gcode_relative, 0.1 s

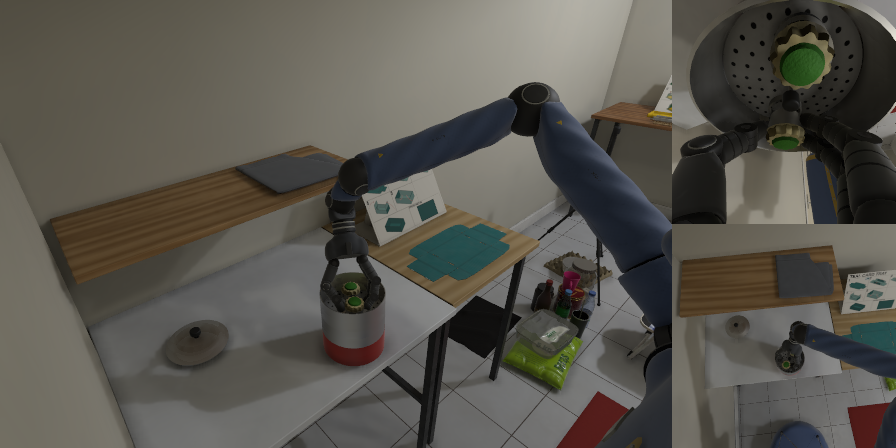R 718 -55 180, -44 33 -83, -61 -79 1, 41, tips 0 -32 176, 15 30 177, -15 33 178. Base. Camera 198 529 851, 61 -62 -49, -73 -68 -3

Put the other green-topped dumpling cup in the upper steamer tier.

G91 G1 X-0.1 Y0.2 Z-5.6 A0.0 B0.0 C0.0 S26.1
